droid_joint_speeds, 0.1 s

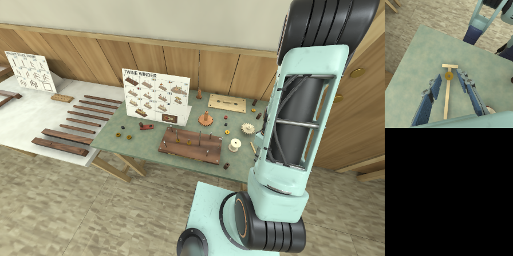R joints -12 36 -25 128 -1 31 -52, 330 -128 37, -24 -22 -95, -68 74 0, 48. Torso joints 385. Base. Camera -11 155 690, 55 16 -82, 27 -96 0

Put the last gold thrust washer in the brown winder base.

[0.05, 0.10, 0.05, -0.03, 0.02, -0.07, -0.01, 0.66, 0.000, 0.000, 0.000, 0.00]
